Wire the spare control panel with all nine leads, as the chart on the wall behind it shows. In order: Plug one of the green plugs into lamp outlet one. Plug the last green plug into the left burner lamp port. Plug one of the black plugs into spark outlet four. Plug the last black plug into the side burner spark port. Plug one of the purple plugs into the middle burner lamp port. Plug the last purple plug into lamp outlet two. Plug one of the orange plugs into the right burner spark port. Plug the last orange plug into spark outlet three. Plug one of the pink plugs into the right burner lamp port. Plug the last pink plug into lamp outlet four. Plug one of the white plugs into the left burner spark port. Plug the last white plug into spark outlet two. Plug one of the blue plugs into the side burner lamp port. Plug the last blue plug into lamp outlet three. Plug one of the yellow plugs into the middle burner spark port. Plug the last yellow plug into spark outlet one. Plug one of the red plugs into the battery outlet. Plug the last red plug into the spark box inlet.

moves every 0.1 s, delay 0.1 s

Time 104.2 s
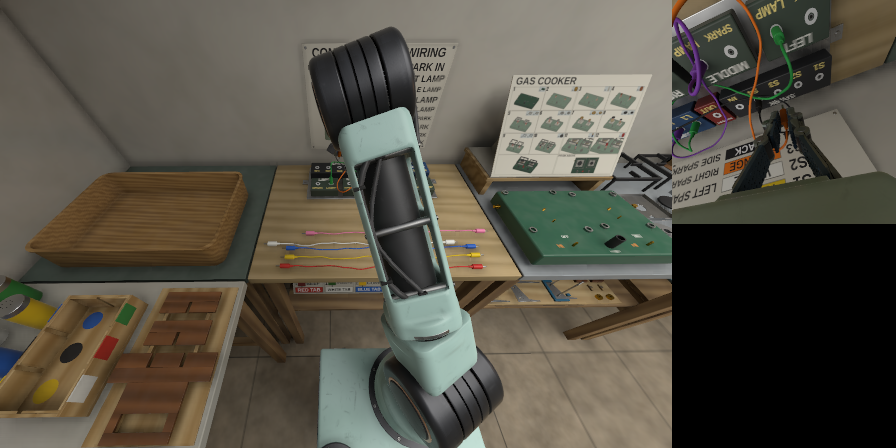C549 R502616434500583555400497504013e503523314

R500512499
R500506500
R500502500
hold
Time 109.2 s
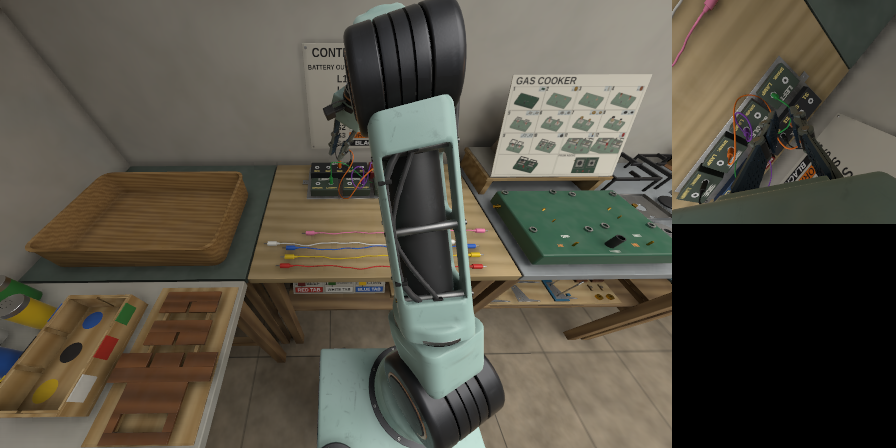C549 R499600408474595519424468556021e513516309

R497505468489511511500
R497506469489511511500
R497507469488510511500
R497508469488510511500
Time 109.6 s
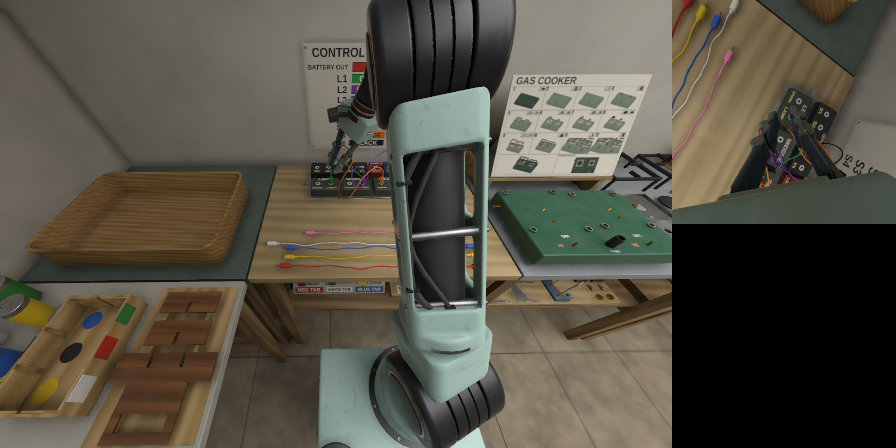C549 R497603395460591509440466573021e516513304

R497508470489510511500
R497509470489510511500e504496494
R497510471488510510500
R497511471488510510500
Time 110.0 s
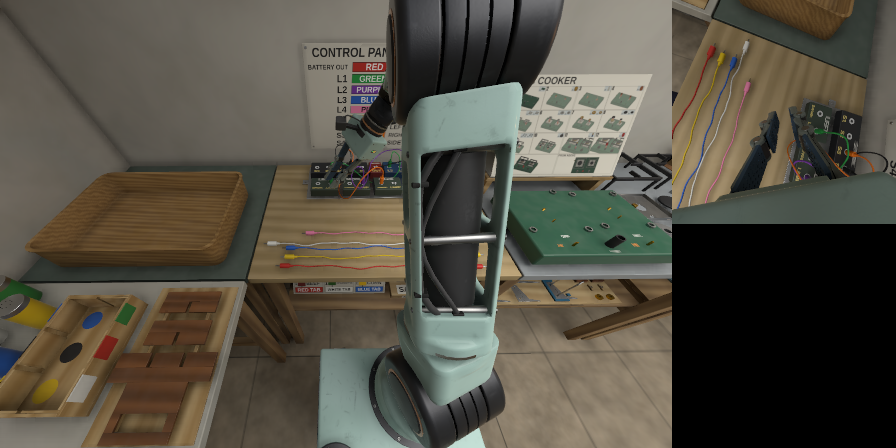C549 R496606382446584502458471586021e519511301

R497512471489510511500
R497513472489510511500
R497516473488511511500
R498519476489511511500
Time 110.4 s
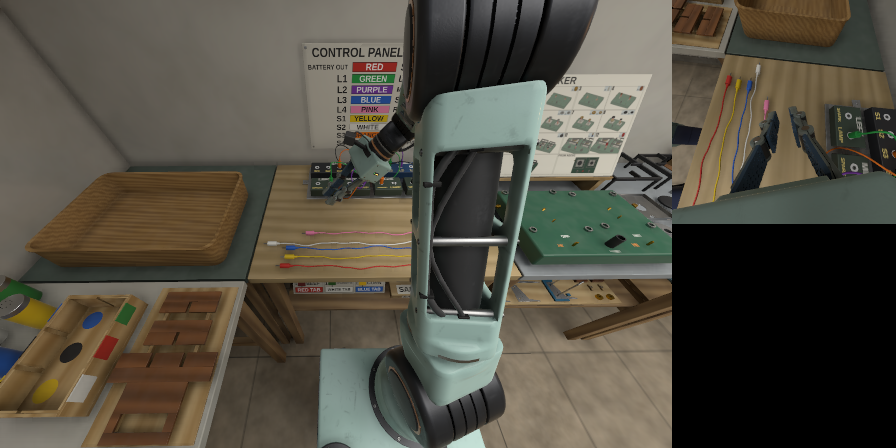C549 R494612369433574499478481596021e522510300

R498522479489510511500
R498524484489510510500
R498527488489510510500
R499526492491508508500
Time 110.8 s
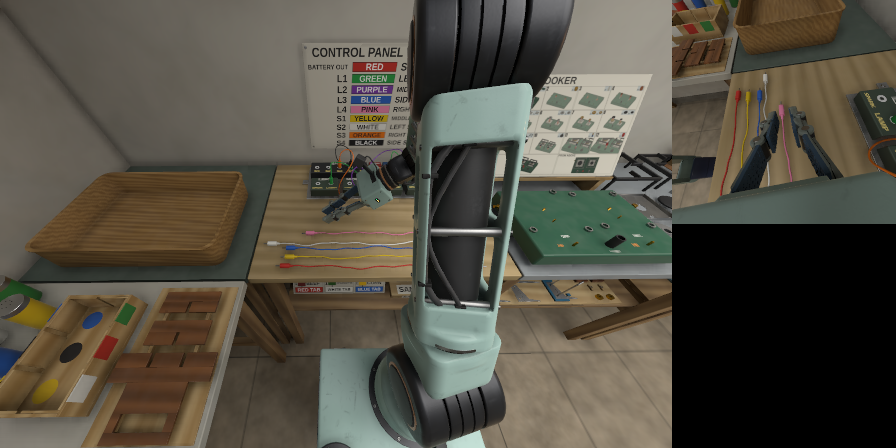C549 R493623362422562500496494600021e524514308

R500522497494505506500
R500514499497503503500
R500507499
R500502499
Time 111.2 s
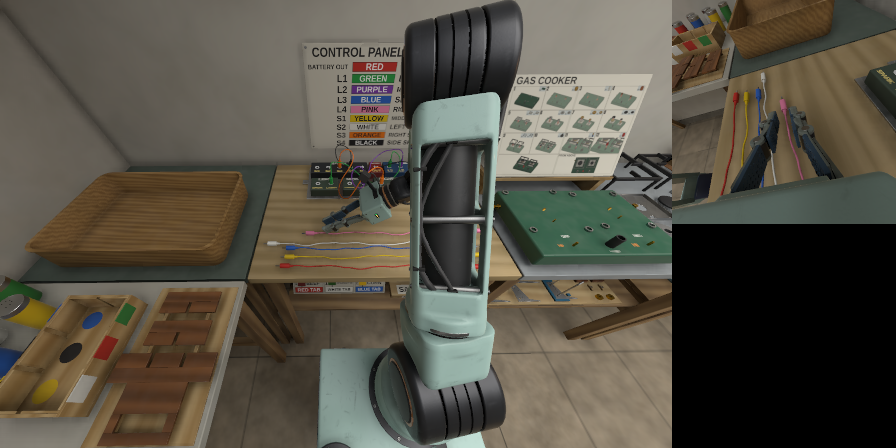C549 R493629361418557501501500600021e525518314

R500501500
hold
hold
hold
R492501500
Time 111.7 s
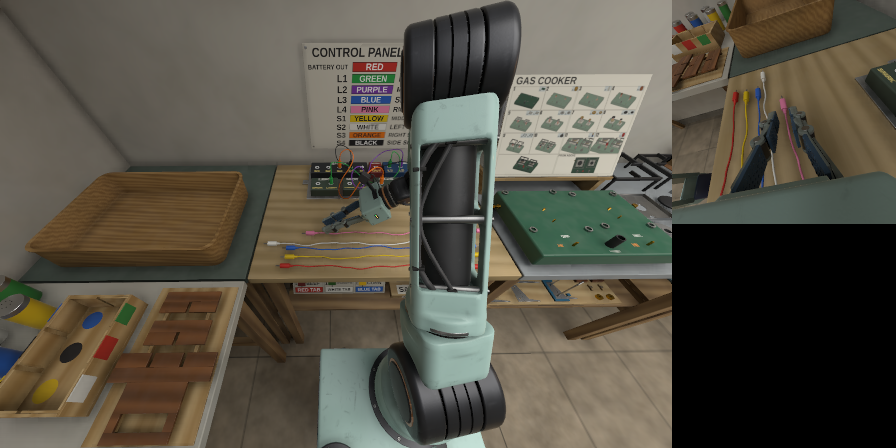C549 R493630361418557501501500600021e525518314

R483503500500499500500
R476506500
R474509500500499500500
R481512499500499500500e489506507
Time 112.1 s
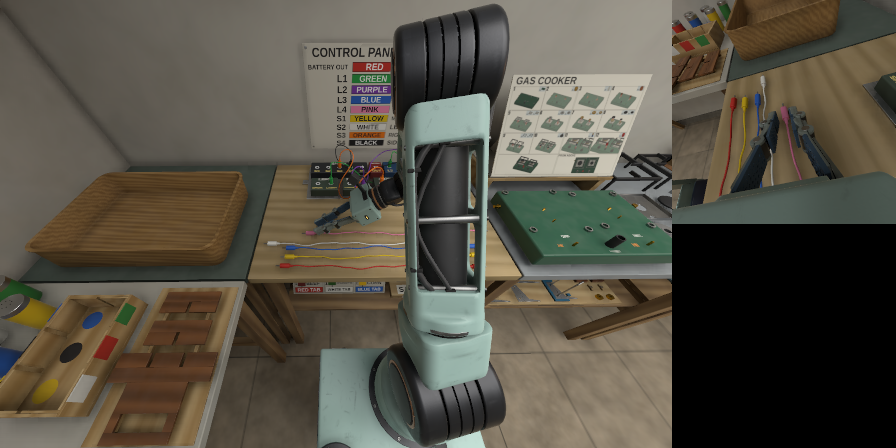C549 R484632361418558500500500600021e522519315

R491512500e492508508
R498510500
R500507500
hold
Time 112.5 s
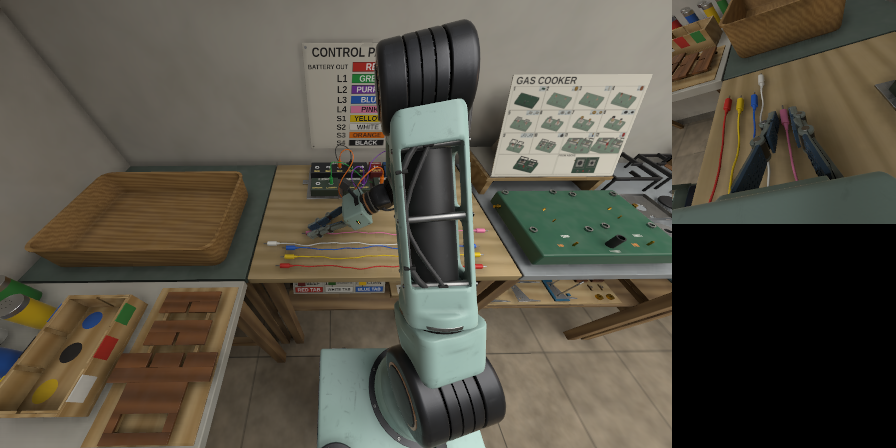C549 R481636361418557499499500600021e520522318

R500502500
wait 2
R500502500500500500490
R500502500500500500490
R500502500500500499490
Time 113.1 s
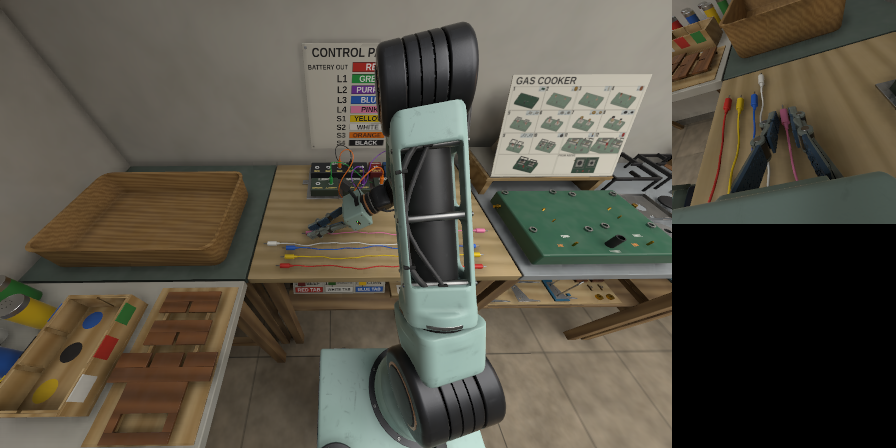C549 R481636361418557499499500600012e520522318

R500502501500500499487
hold
hold
R501496501501500499500
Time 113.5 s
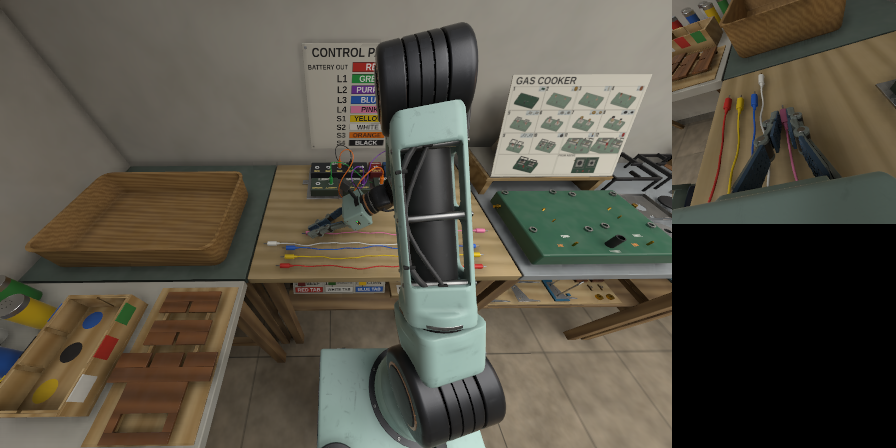C549 R481636361418557499499500600012e520522318

R502486501503498497500
R504476502505495495500
R509473505508492492500
R515473510510490490500
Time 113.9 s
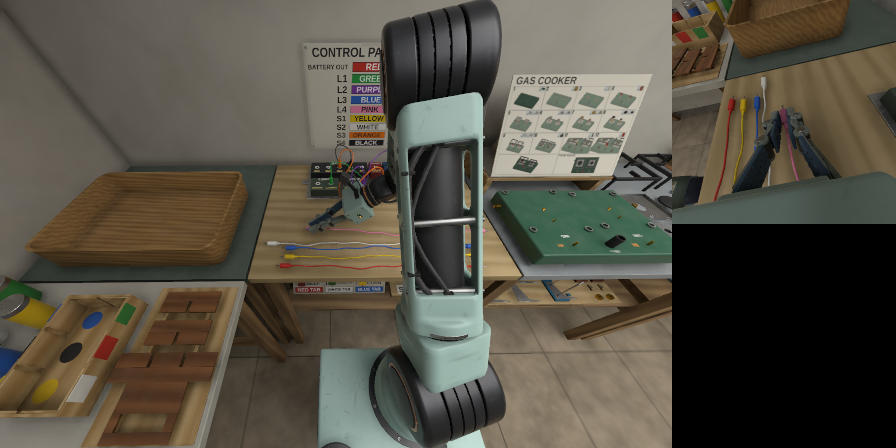C549 R484628362423563498492493599012e520516310

R519477514510490490500
R522482516510490490500
R524485517510490490500
R526486518510490490500
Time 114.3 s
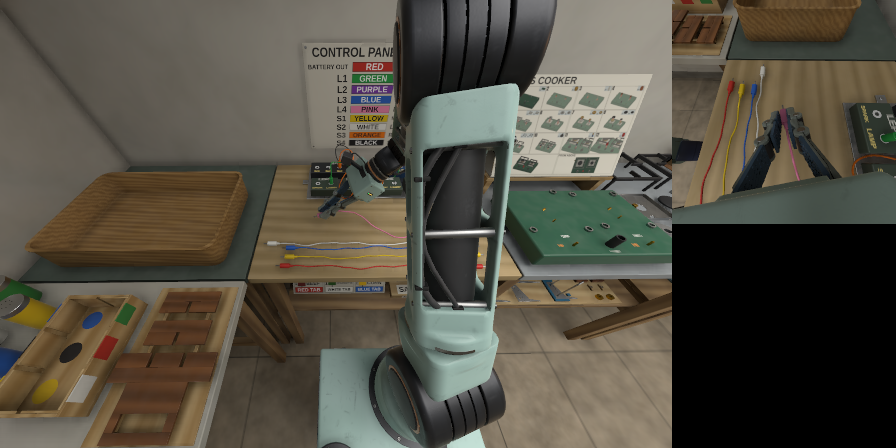C549 R493619368434575498474481595012e521512304

R526486518511490490500
R525486518511490490500
R525486518511490489500
R526486518510490489500
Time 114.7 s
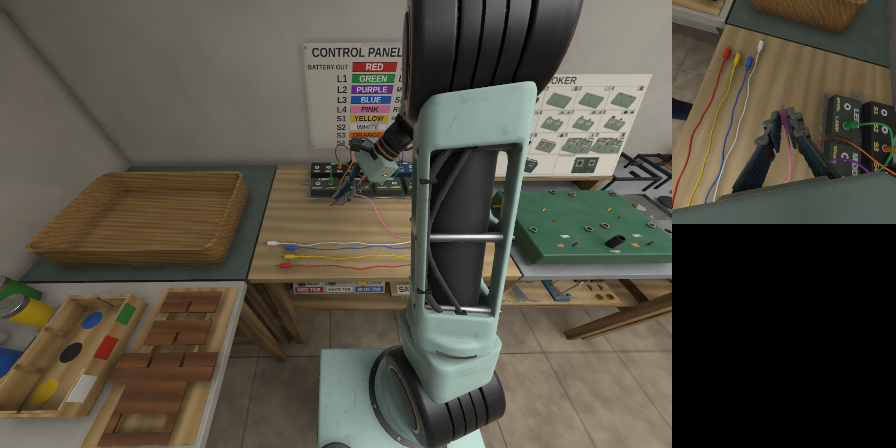C549 R505613376447585501457471586012e522510301

R526485518510489489500
R526485518511490490500
R525486517511490490500
R526485517511490489500
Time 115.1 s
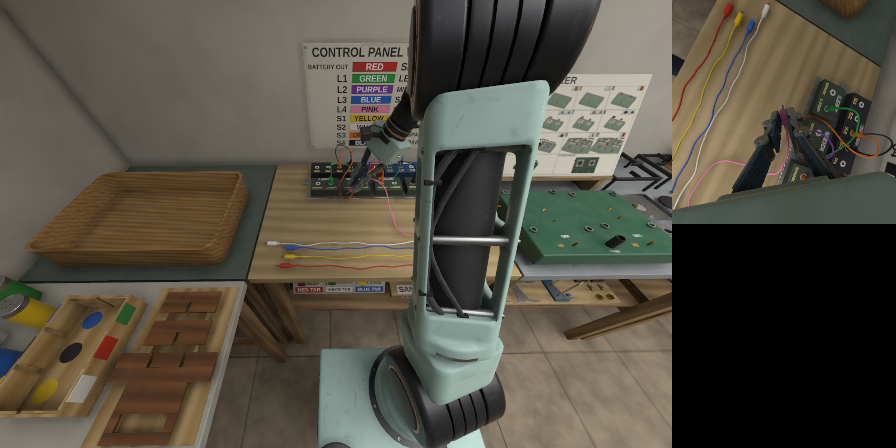C549 R516607384460591507439467572012e522509300

R526486518511490489500
R526487519511490489500e498499499
R526488519510490490500
R526488519510490489500
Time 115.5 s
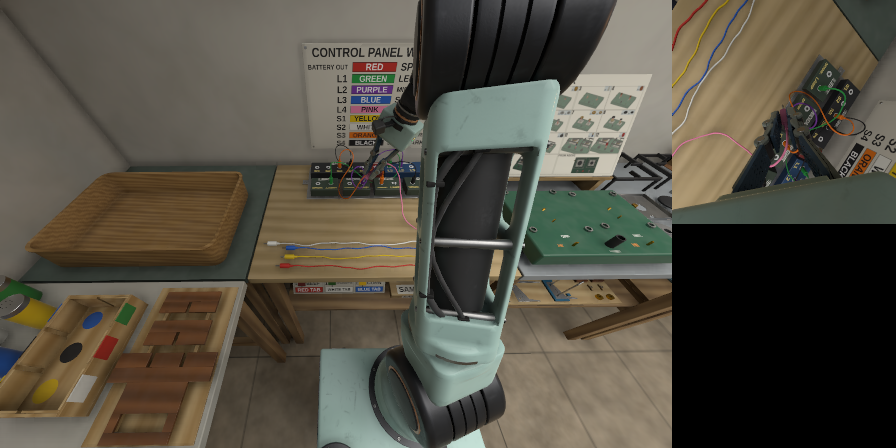C549 R528601392473595517424468556012e522509299

R527490519511490489500
R528491520511490490500
R528493519511490490500
R528497519511490489500
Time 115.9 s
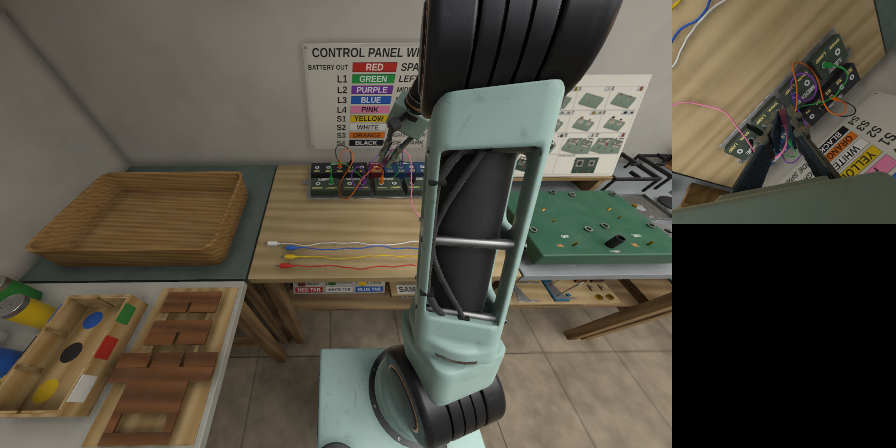C549 R540597400484595528412474539012e524509299

R527500519511490489500
R524509518511490489500
R519520514511490489500
R512528509511490490500
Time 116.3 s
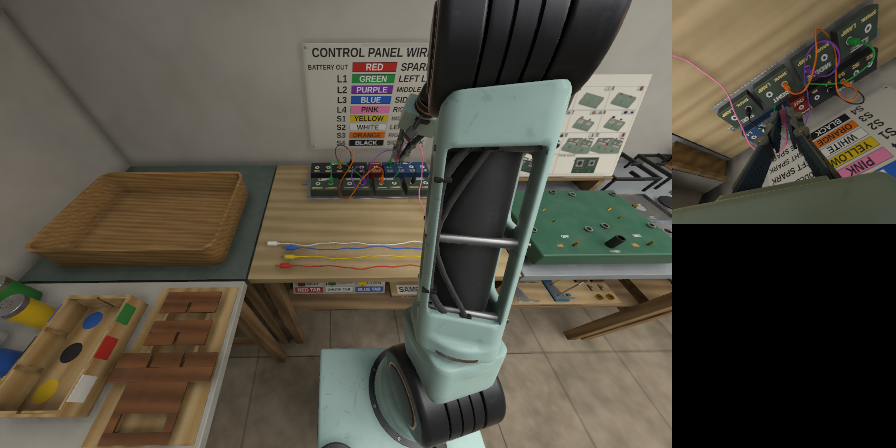C549 R550601407494591541403484521012e526509300

R506532505511490490500
R502532502511490490500
R500529500510491491500
R500525499507494493500
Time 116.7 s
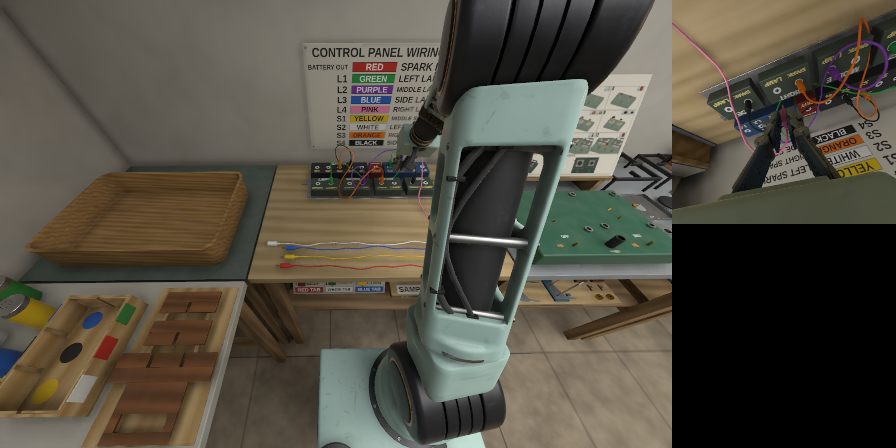C549 R552614409499584555400497504012e529509300

R500518499503497496500
R499512499
R499506499
R500503500
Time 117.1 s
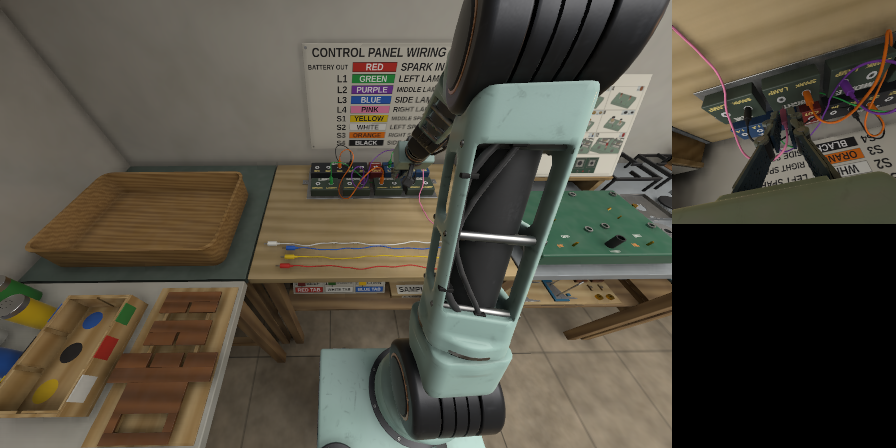C549 R552620409501582557400500501012e531510301

R500501500
hold
hold
hold
R501504499501500500500
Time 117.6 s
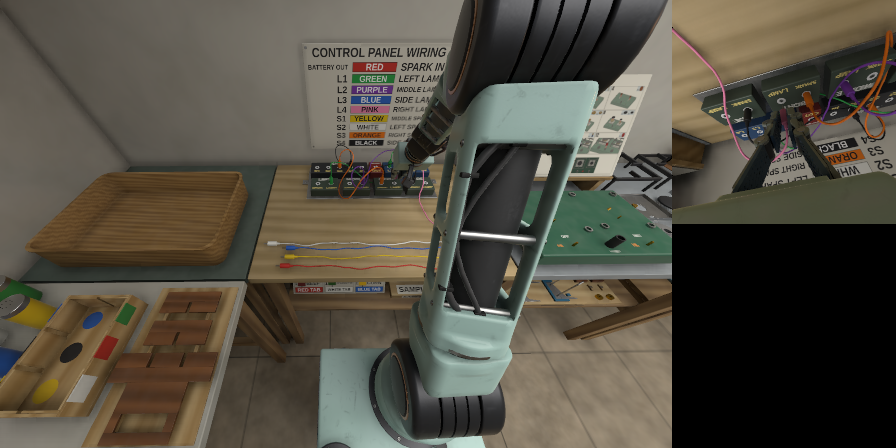C549 R552620409501582557400500502012e531510301

R501507499
R501507499
R500506500
R499506500
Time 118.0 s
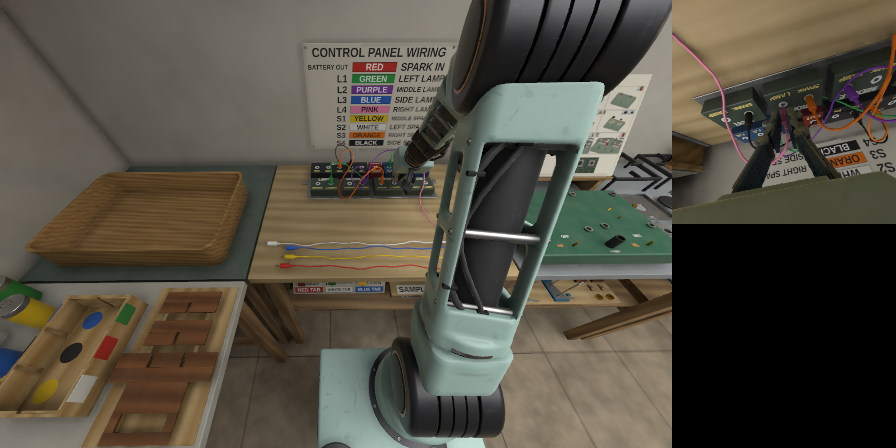C549 R552623408501582558400500501012e533510302

R500505500
R500504499
R500503500500500500500
R500503500
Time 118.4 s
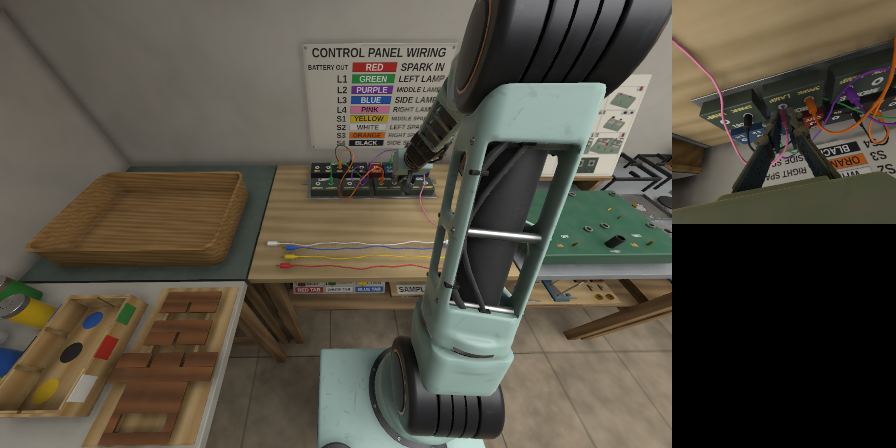C549 R552624409501581559400500502012e534510302

hold
R500504500
R500507500
R500512500498500500500
R500514499
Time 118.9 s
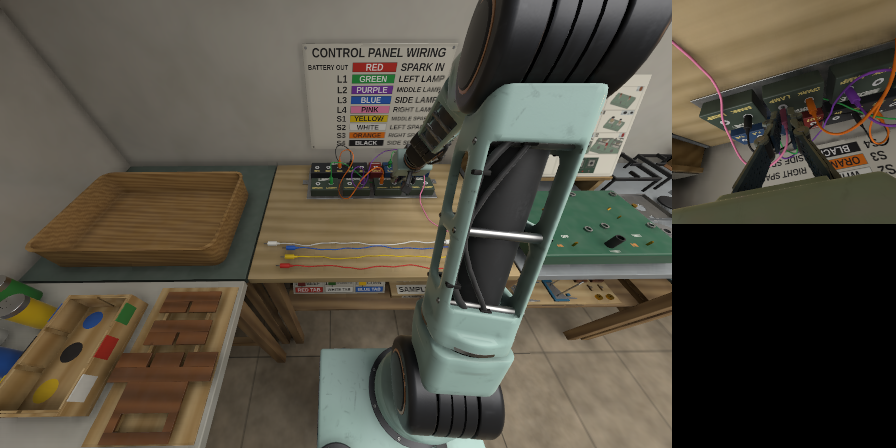C549 R552625409501581559400500502012e535511303

R500516499497500500500
R500516499
R500511498
R500505499498500501500
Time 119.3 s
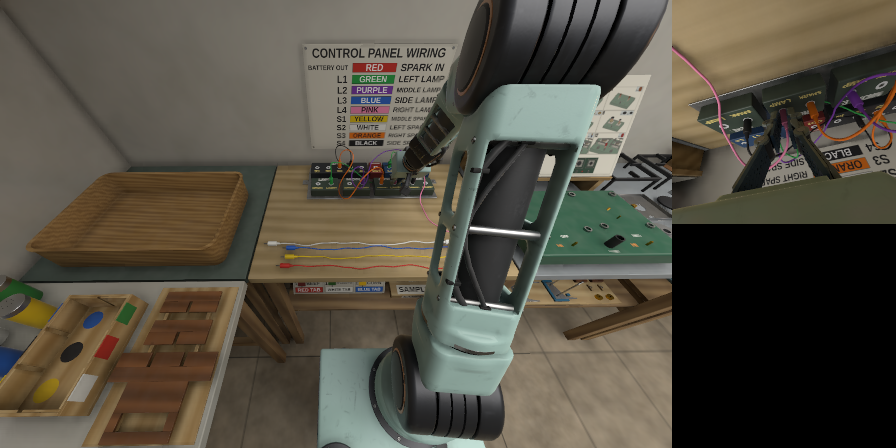C549 R552626409501581558400500502012e535511304

R500500499499500501500
R500498499500500500500
hold
R500500500
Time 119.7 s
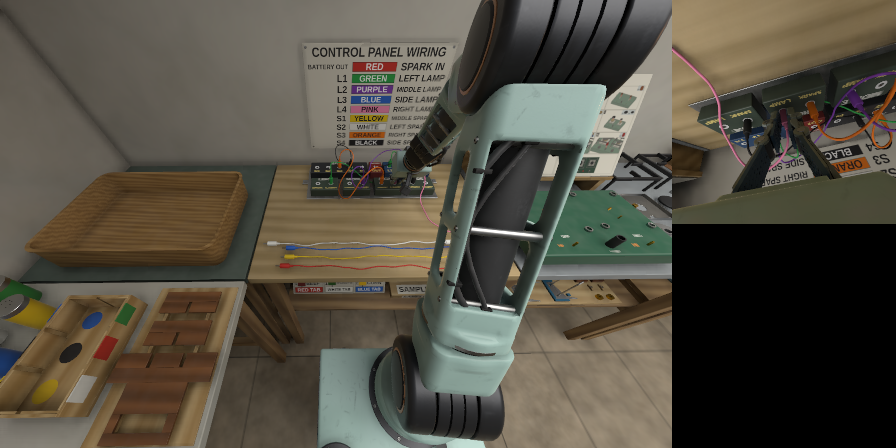C549 R552626408501581558400500502012e535511303

R501502500
hold
hold
R500502500499500500510
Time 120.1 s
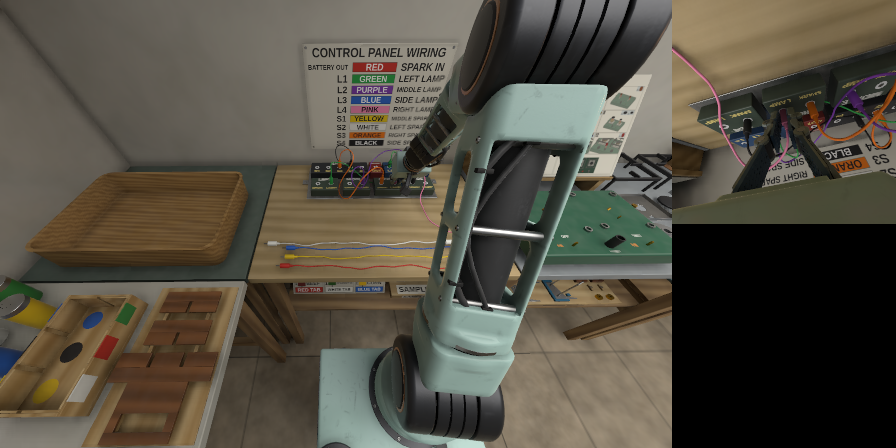C549 R552626409501581559400500502012e536511303

R500502500499500500509
hold
hold
R500498500
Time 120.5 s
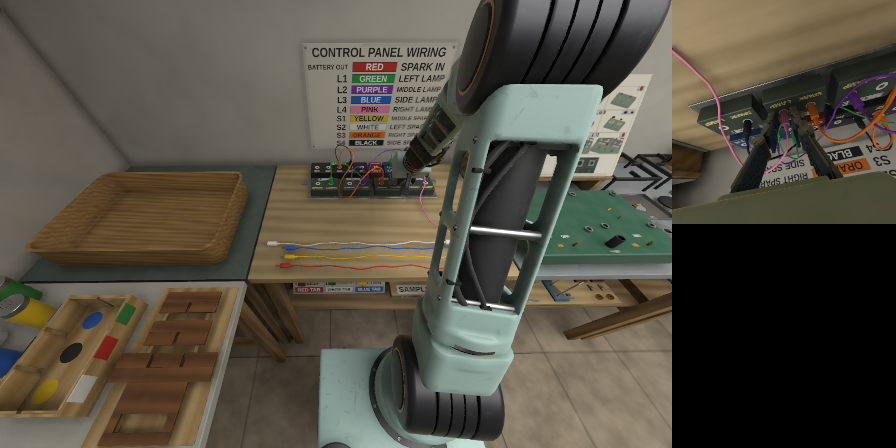C549 R552627409501582558400500502021e535511304

R500491504
R500482506
R499474498499498498500
R500469488497495495500
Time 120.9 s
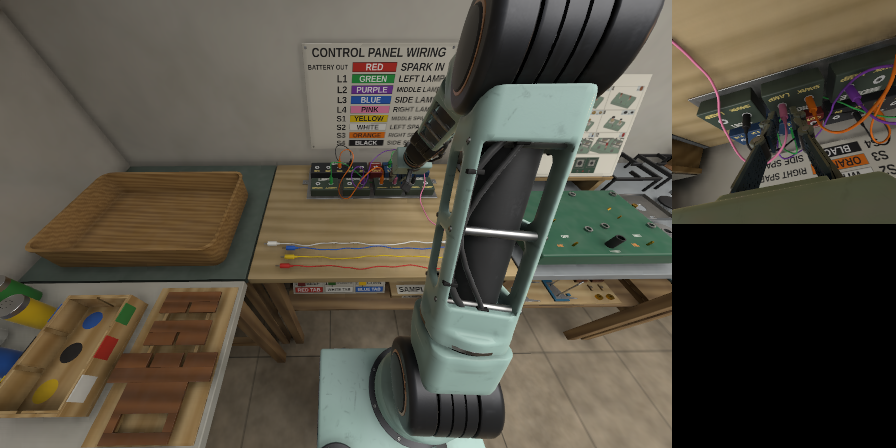C549 R552621410501582558400500501021e531510301

R500471483494492492500
R500477484491490490500
R500479485490489489500e485496489
R502479486490489488500
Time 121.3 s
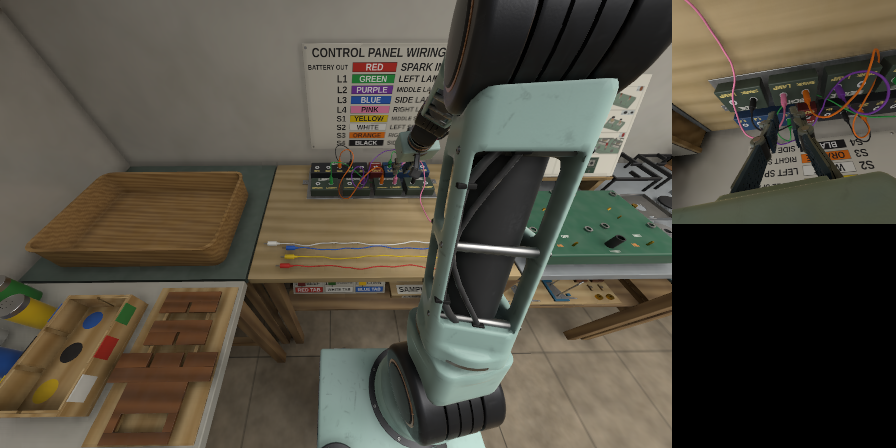C549 R552609403504587550401512488021e525506294

R503479485490489488500
R506482484491489488500
R510487483491489488500
R514493482490489488500
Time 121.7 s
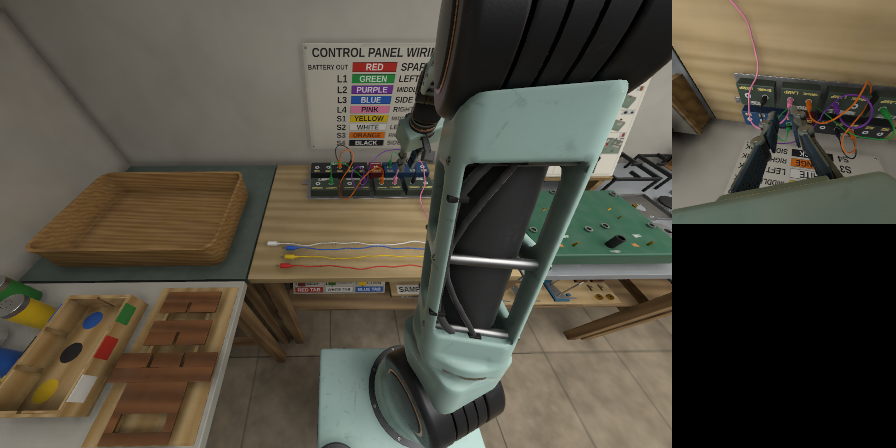C549 R554601396513591539409526469021e523505289

R518498482490489488500
R520502483490489489500
R520505483490488489500
R520506483491489488500
